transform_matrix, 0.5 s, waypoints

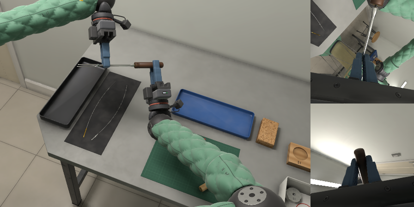R 836 -467 252, 83 29 48, 37 37 -85, 18. L 769 -321 287, -77 -25 -58, -47 -40 79, 5. Camera 55 -527 1018, 63 3 -78, 16 -98 9
right matrix: 0.420 0.370 0.828 0.836 -0.886 0.367 0.285 -0.467 -0.198 -0.854 0.482 0.252; gripper: 0.018
left matrix: 0.430 -0.467 -0.773 0.769 -0.882 -0.399 -0.250 -0.321 -0.191 0.789 -0.583 0.287; gripper: 0.005

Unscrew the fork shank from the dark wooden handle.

right matrix: 0.427 0.372 0.824 0.835 -0.883 0.367 0.292 -0.466 -0.194 -0.853 0.485 0.252; gripper: 0.000
left matrix: 0.426 0.321 -0.846 0.769 -0.884 -0.051 -0.465 -0.322 -0.192 0.946 0.262 0.283; gripper: 0.000
